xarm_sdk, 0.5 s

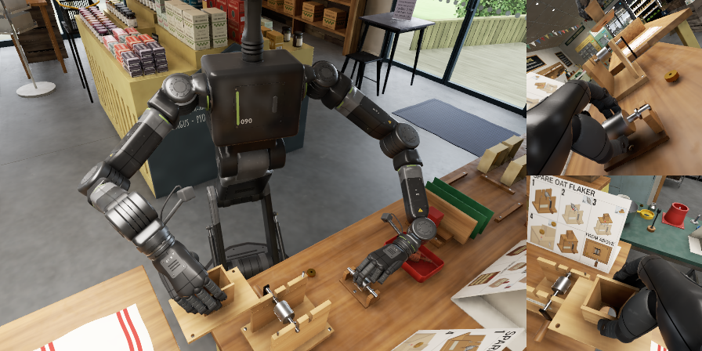R 535 -240 273, -12 43 -89, 96 27 0, 49, tips 14 14 124, 21 79 126, 4 79 125, -12 79 122, -27 75 109. L 486 200 45, 13 -48 -87, -22 84 -49, 32, tips 15 -24 124, 24 -72 125, 6 -72 125, -10 -40 63, -21 -39 57. Base. Camera 953 -279 884, -75 25 -61, 30 95 3
right.set_servo_cartesian([534.8, -239.8, 272.6, -179.9, -26.7, 105.5])
right.set_gripper_position(437)
right.move_thumb(14.4, 14.4, 124.4)
right.move_index(20.7, 78.8, 125.6)
right.move_middle(3.7, 78.6, 125.4)
right.move_ring(-12.5, 78.5, 121.9)
right.move_little(-27.5, 74.7, 109.3)
left.set_servo_cartesian([485.8, 200.3, 45.4, -150.3, 0.3, -165.4])
left.set_gripper_position(284)
left.move_thumb(15.4, -24.5, 123.7)
left.move_index(23.6, -71.6, 125.0)
left.move_middle(6.1, -71.5, 124.8)
left.move_ring(-10.2, -40.0, 63.4)
left.move_little(-21.2, -39.1, 57.4)
base.move(0.0, 0.0, 0.0)

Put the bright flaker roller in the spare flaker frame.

right.set_servo_cartesian([534.6, -239.8, 273.2, -179.9, -26.7, 105.6])
right.set_gripper_position(304)
right.move_thumb(14.7, 36.4, 120.4)
right.move_index(20.2, 65.6, 123.6)
right.move_middle(4.0, 71.6, 124.1)
right.move_ring(-12.5, 76.0, 121.5)
right.move_little(-27.4, 75.1, 109.3)
left.set_servo_cartesian([487.9, 194.3, 82.0, -149.3, 0.4, -165.0])
left.set_gripper_position(152)
left.move_thumb(17.4, -50.5, 115.7)
left.move_index(22.6, -56.7, 121.1)
left.move_middle(5.9, -57.2, 120.7)
left.move_ring(-10.1, -41.1, 57.9)
left.move_little(-20.8, -39.9, 52.9)
base.move(-0.1, 0.1, 0.0)
